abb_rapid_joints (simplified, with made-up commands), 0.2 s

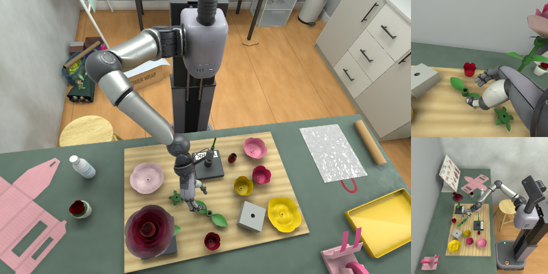R joints 115 42 48 100 50 32 -52, 618 -91 1032, 26 55 -79, 89 -45 -2, 35, tips 12 15 104, 20 63 106, 5 63 105, -8 34 55. Torso joints 838. Base. Camera 761 -179 1713, -47 18 -86, 18 98 10
MoveAbsJ [115.0,41.7,48.3,99.9,50.1,32.4,-52.0], v10, fine, tool0;
g_MoveTo 35.1;
Set_thumb [12.1,15.4,104.4];
Set_index [19.7,63.3,105.7];
Set_middle [5.4,62.9,105.4];
Set_ring [-8.5,33.8,55.1];
Set_torso [838.3];
Set_base [0.0,0.0,0.0];

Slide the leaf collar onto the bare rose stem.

MoveAbsJ [114.4,32.9,45.0,91.1,59.2,33.2,-60.0], v200, fine, tool0;
Set_thumb [12.3,16.0,104.4];
Set_index [19.7,63.4,105.7];
Set_middle [5.4,62.8,105.3];
Set_ring [-8.5,33.8,54.9];
